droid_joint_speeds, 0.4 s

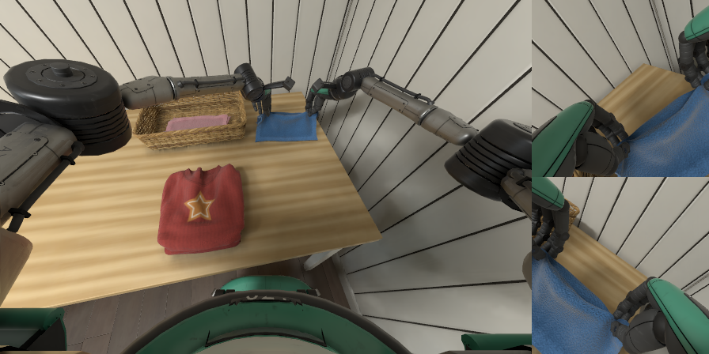R joints 78 32 -76 57 75 -41 10, 713 -169 83, 7 16 -98, 95 28 11, 3, tips 16 42 122, 18 60 126, 4 60 126, -13 53 122, -28 55 109. L joints 94 10 -108 56 64 -40 62, 702 -6 89, 10 -13 -99, -99 9 -11, 1, tips 17 -44 122, 20 -62 126, 4 -60 125, -12 -54 122, -27 -56 109. Torso joints 256. Base. Head 0 49. Camera 125 0 497, 57 0 -82, 0 -100 0

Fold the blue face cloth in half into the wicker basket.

[0.08, 0.10, -0.01, 0.21, -0.15, 0.02, 0.22, 1.00, 0.000, 0.000, 0.000, 0.000, 0.000, 0.000, 0.000, 0.000, 0.000, 0.000, 0.000, 0.000, 0.000, 0.000, 0.000, 0.16, 0.10, -0.05, 0.18, -0.09, 0.00, 0.13, 1.00, 0.000, 0.000, 0.000, 0.000, 0.000, 0.000, 0.000, 0.000, 0.000, 0.000, 0.000, 0.000, 0.000, 0.000, 0.000, 0.000, 0.000, 0.000, 0.000, 0.00, 0.00]
